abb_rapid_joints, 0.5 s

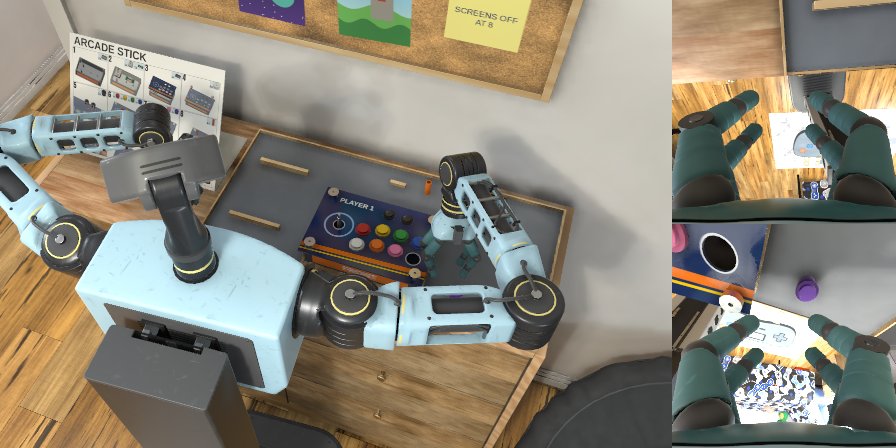R joints 93 82 -95 115 98 -105 108, 339 -371 128, -33 -5 -94, 26 -96 -4, 43, tips 19 -30 131, 19 30 131, -19 30 131, -19 -29 131. L joints 112 69 -104 137 -81 88 -33, 334 212 161, 0 0 -100, -17 -98 0, 44, tips 18 30 131, 19 -30 132, -19 -30 131, -19 30 131. Torso joints 808. Base. Camera -392 -354 1227, 57 17 -81, 26 -96 -1
T_ROB_R: MoveAbsJ [92.9,81.5,-94.5,114.7,97.9,-105.5,108.5], vmax, fine, tool0;
T_ROB_R: g_MoveTo 43.3;
T_ROB_R: Set_thumb [18.6,-29.9,131.2];
T_ROB_R: Set_index [18.6,29.6,131.0];
T_ROB_R: Set_middle [-18.6,29.7,131.3];
T_ROB_R: Set_ring [-18.6,-29.3,131.0];
T_ROB_L: MoveAbsJ [111.6,69.1,-104.2,137.4,-80.5,88.5,-32.8], vmax, fine, tool0;
T_ROB_L: g_MoveTo 44.5;
T_ROB_L: Set_thumb [18.5,30.3,131.2];
T_ROB_L: Set_index [18.6,-30.4,131.5];
T_ROB_L: Set_middle [-18.6,-30.2,131.3];
T_ROB_L: Set_ring [-18.6,30.3,130.8];
Set_torso [807.5];
Set_base [0.0,0.0,0.0];

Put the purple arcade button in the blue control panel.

T_ROB_R: MoveAbsJ [85.9,80.7,-98.3,106.9,95.0,-102.4,111.0], vmax, fine, tool0;
T_ROB_R: g_MoveTo 43.8;
T_ROB_R: Set_thumb [18.6,-29.5,131.1];
T_ROB_R: Set_index [18.6,30.0,130.7];
T_ROB_R: Set_middle [-18.6,29.9,130.9];
T_ROB_R: Set_ring [-18.6,-30.0,130.6];
T_ROB_L: MoveAbsJ [111.6,69.1,-104.3,137.4,-80.5,88.5,-32.7], vmax, fine, tool0;
T_ROB_L: g_MoveTo 44.9;
T_ROB_L: Set_thumb [18.5,30.5,131.2];
T_ROB_L: Set_index [18.6,-30.7,131.5];
T_ROB_L: Set_middle [-18.6,-30.5,131.3];
T_ROB_L: Set_ring [-18.6,30.6,130.9];
Set_base [0.0,-0.1,0.0];
